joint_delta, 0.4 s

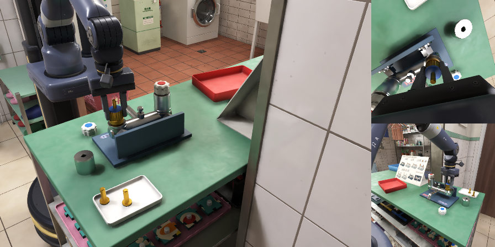R joints 5 45 70 0 66 -170, 588 -46 118, 0 0 -100, -26 -97 0, 35. Torso joints 525. Base. Camera 1280 -358 552, -66 53 -54, 63 78 1

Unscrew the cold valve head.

R501497500503500497511 B500500500
